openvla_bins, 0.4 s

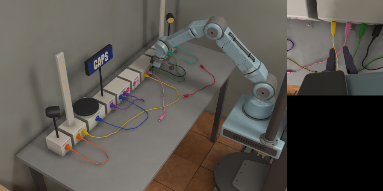R 65 -143 2055, -24 71 67, 28 -61 74, 19. Base. Camera 1286, 1 -77 -64

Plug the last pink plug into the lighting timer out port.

135 168 84 129 81 92 66 128 128 128
